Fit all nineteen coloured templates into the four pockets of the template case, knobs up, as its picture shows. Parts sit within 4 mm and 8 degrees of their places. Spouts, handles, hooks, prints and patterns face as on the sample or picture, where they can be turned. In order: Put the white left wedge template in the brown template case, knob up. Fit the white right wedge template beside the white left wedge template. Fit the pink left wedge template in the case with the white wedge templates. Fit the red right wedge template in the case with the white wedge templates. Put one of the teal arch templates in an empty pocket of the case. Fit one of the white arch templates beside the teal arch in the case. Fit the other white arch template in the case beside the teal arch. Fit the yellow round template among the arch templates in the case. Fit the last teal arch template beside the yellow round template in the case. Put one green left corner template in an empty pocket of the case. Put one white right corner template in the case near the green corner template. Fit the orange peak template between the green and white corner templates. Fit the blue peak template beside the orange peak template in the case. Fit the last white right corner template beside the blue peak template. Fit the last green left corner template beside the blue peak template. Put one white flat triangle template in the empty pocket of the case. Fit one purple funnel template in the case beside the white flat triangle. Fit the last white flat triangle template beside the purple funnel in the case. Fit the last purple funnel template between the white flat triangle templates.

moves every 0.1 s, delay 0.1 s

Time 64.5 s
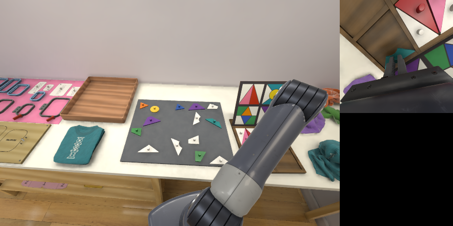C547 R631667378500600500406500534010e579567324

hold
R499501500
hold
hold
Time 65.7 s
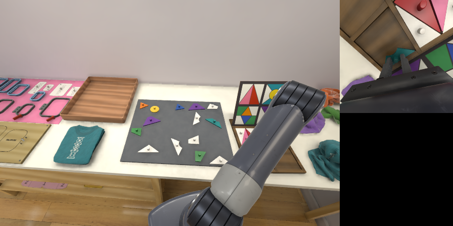C547 R631668378499600500406499534025e580568325

R499492499
R497488499
R493484498500501500500
R483482497500503499500
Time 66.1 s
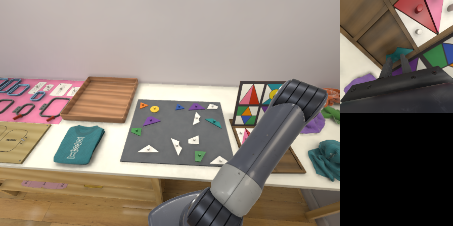C547 R630663378499600500406499535025e578565324

R470485495500505500500
R459491494500507500500
R452496494500509500500
R448499496500509500500
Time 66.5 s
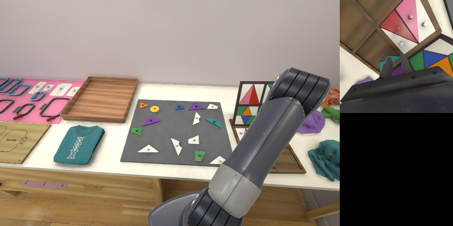C547 R613659376500600500410500545025e568554321

R448500499500509500500
R450500501500509501500
R450500503500509501500
R448500506500509500500
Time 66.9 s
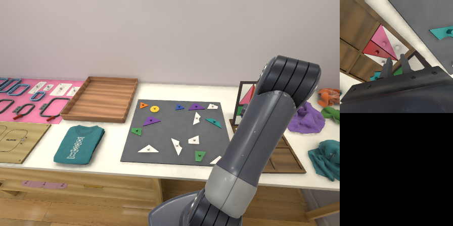C547 R594659376500600500417500555025e560548320

R449501510500509500500
R450501512500509501500
R451501514500509501500
R452501517500509501500
